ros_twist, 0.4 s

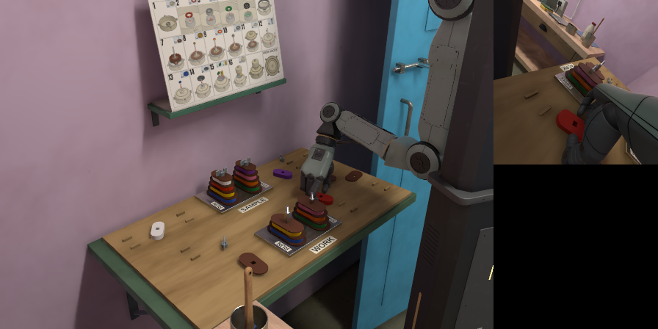R 306 202 19, 0 0 -100, -65 76 0, 28, tips 22 24 129, 22 89 130, 8 53 90, -13 48 80. Base. Camera -804 756 777, 85 -25 -46, -29 -96 -2

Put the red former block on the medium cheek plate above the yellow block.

twist: {linear: {x: 0.001, y: 0.001, z: -0.015}, angular: {x: 0.00, y: 0.00, z: 0.00}}
gripper: {position: 0.018}
thumb: {thumb_x: 0.003, thumb_y: 0.009, thumb_z: 0.000}
index: {index_x: 0.003, index_y: -0.018, index_z: 0.000}
middle: {middle_x: 0.000, middle_y: 0.000, middle_z: 0.000}
ring: {ring_x: 0.000, ring_y: 0.000, ring_z: 0.000}
cmd_vel: {linear: {x: 0.000, y: 0.000}, angular: {z: 0.000}}
